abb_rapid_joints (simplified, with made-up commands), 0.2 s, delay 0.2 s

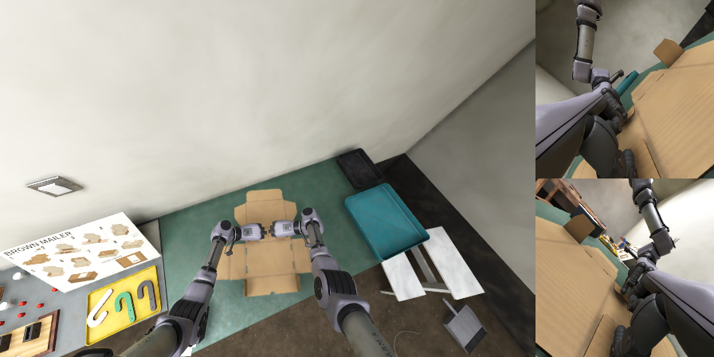R joints 25 -8 35 57 -76 -128, 407 4 20, 6 44 -90, -27 87 41, 7, tips 17 20 107, 22 42 64, 5 44 74, -11 40 66, -27 38 59. L joints 1 -2 70 66 -65 -111, 388 62 21, 25 -38 -89, -13 90 -42, 9, tips 15 -19 107, 22 -42 63, 5 -43 74, -11 -40 66, -27 -38 59. Torso joints 658. Base. Head 8 62. Camera 224 9 953, 47 7 -88, 14 -99 0
T_ROB_R: MoveAbsJ [24.9,-7.8,34.7,57.1,-76.3,-128.1], v10, fine, tool0;
T_ROB_R: g_MoveTo 7.4;
T_ROB_R: Set_thumb [17.5,20.5,107.0];
T_ROB_R: Set_index [21.7,42.1,63.8];
T_ROB_R: Set_middle [5.0,43.5,74.3];
T_ROB_R: Set_ring [-11.3,40.2,65.9];
T_ROB_R: Set_little [-27.1,38.0,59.5];
T_ROB_L: MoveAbsJ [1.2,-1.5,69.7,66.4,-65.5,-110.8], v10, fine, tool0;
T_ROB_L: g_MoveTo 8.6;
T_ROB_L: Set_thumb [15.0,-18.9,107.1];
T_ROB_L: Set_index [21.7,-41.6,63.3];
T_ROB_L: Set_middle [5.0,-43.4,74.3];
T_ROB_L: Set_ring [-11.3,-40.4,65.8];
T_ROB_L: Set_little [-27.1,-37.7,59.4];
Set_torso [658.3];
Set_base [0.0,0.0,0.0];
Set_head [8.0,62.0];

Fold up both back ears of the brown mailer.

T_ROB_R: MoveAbsJ [15.5,-6.9,58.9,55.2,-86.2,-116.7], v500, fine, tool0;
T_ROB_R: g_MoveTo 10.2;
T_ROB_R: Set_thumb [15.6,17.0,107.9];
T_ROB_R: Set_index [21.6,42.2,63.8];
T_ROB_R: Set_middle [5.0,43.4,73.6];
T_ROB_R: Set_ring [-11.3,39.5,66.1];
T_ROB_R: Set_little [-26.9,38.0,59.5];
T_ROB_L: MoveAbsJ [-3.9,0.3,83.8,64.2,-69.3,-101.9], v300, fine, tool0;
T_ROB_L: g_MoveTo 9.8;
T_ROB_L: Set_thumb [15.4,-17.5,108.9];
T_ROB_L: Set_index [21.4,-41.5,63.3];
T_ROB_L: Set_middle [5.0,-43.4,73.8];
T_ROB_L: Set_ring [-11.3,-40.2,65.4];
T_ROB_L: Set_little [-27.0,-37.3,59.0];
Set_base [0.1,0.3,0.0];
